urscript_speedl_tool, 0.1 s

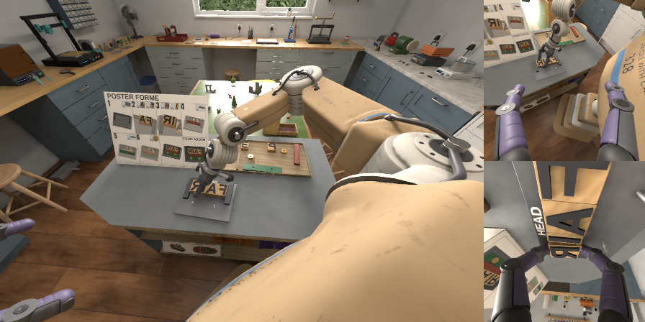R -163 511 350, -47 87 12, -14 6 -99, 45, tips 0 -30 146, 0 31 146. L -226 199 42, 49 63 61, 84 -16 -51, 126, tips 0 75 146, 0 -74 147. Base. Head -42 47. Camera 545, 0 73 68, 100 0 0

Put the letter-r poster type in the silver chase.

speedl(in_tool([0.010, -0.001, 0.006, 0.13, 0.01, -0.08]), a=5) # right
rq_move(195) # right
set_thumb([0.000, 0.000, 0.000]) # right
set_index([0.000, 0.000, 0.000]) # right
speedl(in_tool([0.000, 0.000, 0.000, 0.00, 0.00, 0.00]), a=5) # left
rq_move(0) # left
set_thumb([0.000, 0.000, 0.000]) # left
set_index([0.000, 0.000, 0.000]) # left
set_base([0.000, 0.000, 0.00])
set_head([0.00, 0.00])
